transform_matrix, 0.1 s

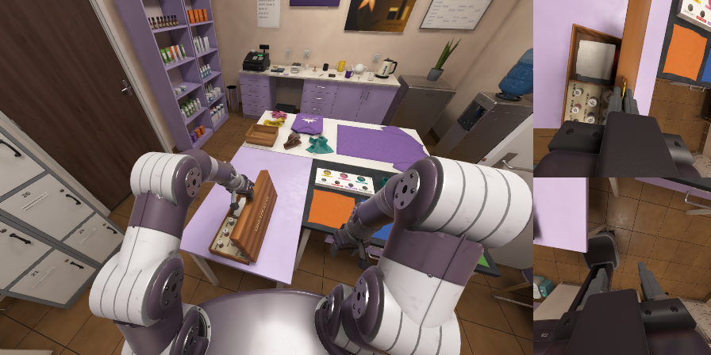R 261 -286 1048, 0 0 -100, 3 -100 0, 56. L 522 37 1071, 32 -31 -89, -34 -92 20, 8. Base. Camera 24 -6 1673, 70 -4 -71, -6 -100 0
right matrix: 1.000 0.029 -0.001 0.261 0.029 -1.000 -0.001 -0.286 -0.001 0.001 -1.000 1.048; gripper: 0.056
left matrix: 0.885 -0.335 0.323 0.522 -0.236 -0.921 -0.310 0.037 0.401 0.199 -0.894 1.071; gripper: 0.008
base: 0.000 0.000 0.000

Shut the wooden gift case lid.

right matrix: 1.000 0.029 -0.001 0.261 0.029 -1.000 -0.003 -0.286 -0.001 0.003 -1.000 1.048
left matrix: 0.890 -0.333 0.312 0.529 -0.221 -0.913 -0.344 0.055 0.399 0.237 -0.886 1.068; gripper: 0.007
